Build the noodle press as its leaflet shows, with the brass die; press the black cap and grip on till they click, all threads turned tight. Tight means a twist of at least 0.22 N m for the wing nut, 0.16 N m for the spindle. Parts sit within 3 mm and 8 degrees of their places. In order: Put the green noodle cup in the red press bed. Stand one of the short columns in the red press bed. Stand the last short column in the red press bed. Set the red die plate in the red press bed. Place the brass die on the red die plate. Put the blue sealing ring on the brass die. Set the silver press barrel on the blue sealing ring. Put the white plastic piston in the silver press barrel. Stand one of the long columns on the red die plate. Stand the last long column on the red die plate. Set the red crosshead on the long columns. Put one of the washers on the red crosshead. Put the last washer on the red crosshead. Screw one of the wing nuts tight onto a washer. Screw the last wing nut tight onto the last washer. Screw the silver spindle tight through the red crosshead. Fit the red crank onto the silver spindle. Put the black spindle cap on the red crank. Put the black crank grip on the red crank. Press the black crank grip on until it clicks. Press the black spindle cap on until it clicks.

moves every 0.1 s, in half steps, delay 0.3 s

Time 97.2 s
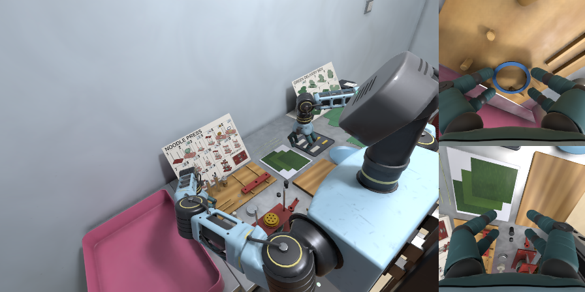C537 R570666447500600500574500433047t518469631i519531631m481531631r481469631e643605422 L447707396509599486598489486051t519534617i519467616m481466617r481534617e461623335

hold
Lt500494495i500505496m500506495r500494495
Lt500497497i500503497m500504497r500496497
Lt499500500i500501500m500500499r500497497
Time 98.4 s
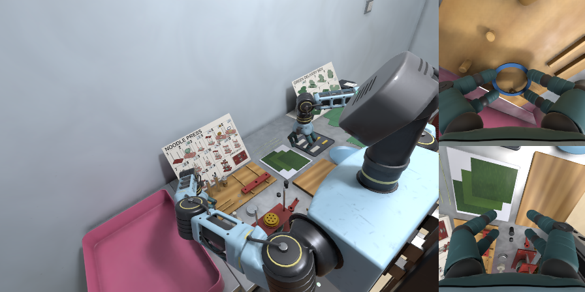C537 R570666447500600500574500433047t518469631i519531631m481531631r481469631e643605422 L447708396510599486598488486040t519528612i519472613m481472612r481527611e461624334

hold
L500486497
L502470496
L508440494
L520416490
L549406478502500503500
L582410465502502503500e463434445
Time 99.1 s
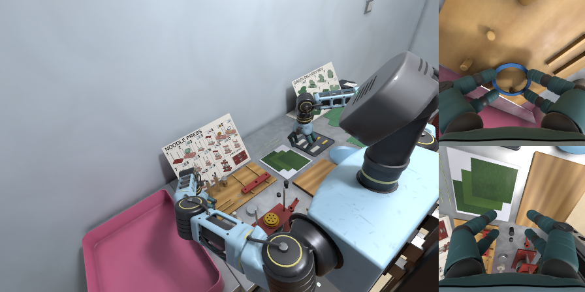C537 R570666447500600500574500433047t518469631i519531631m481531631r481469631e643605422 L447705395510599486598488486040t519528612i519471613m481472612r481527612e459621333

Re498500501 L612420452505502504500e467436440
L631426445507502502500
L639428441507502502500
L642428439505502504500
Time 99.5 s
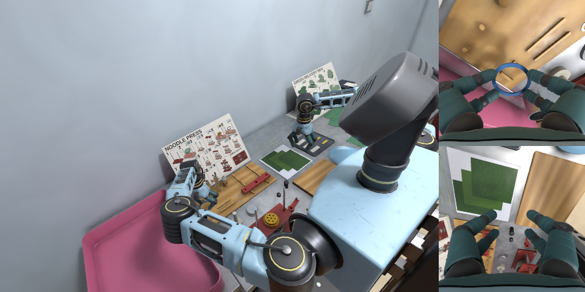C537 R570666447500600500574500433047t518469631i519531631m481531631r481469631e643605422 L456690392508599488598491485040t519528612i519471613m481472612r481527612e453611324

L642430439505502504500
L644430438505500504500
L645430439505500504500e509458508
L643432441507500502500e517456522
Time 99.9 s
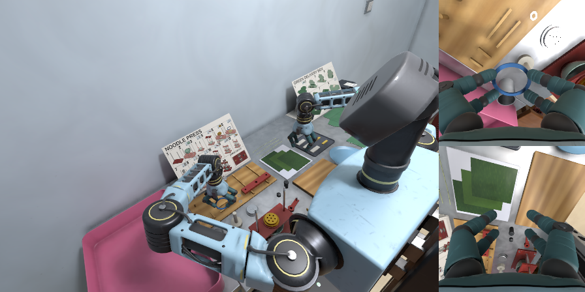C537 R570666447500600500574500433047t518469631i519531631m481531631r481469631e643605422 L478678383505600493599494484040t519528612i519471613m481472612r481527612e450603317

L633440444505502504500e523454533
L618450450505502504500
L589470462
L562492473
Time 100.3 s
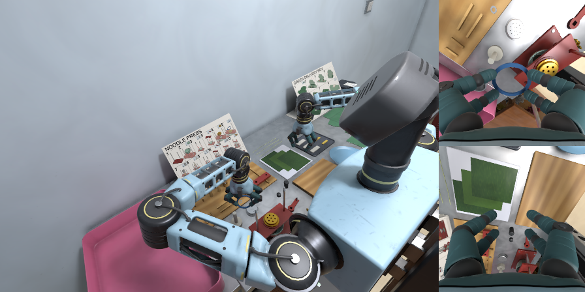C537 R570666447500600500574500433047t518469631i519531631m481531631r481469631e643605423 L502667374501600497599498483040t519528612i519471613m481472612r481527612e453595319

L541532481502500499500
L529570485
L517600489
L510608493
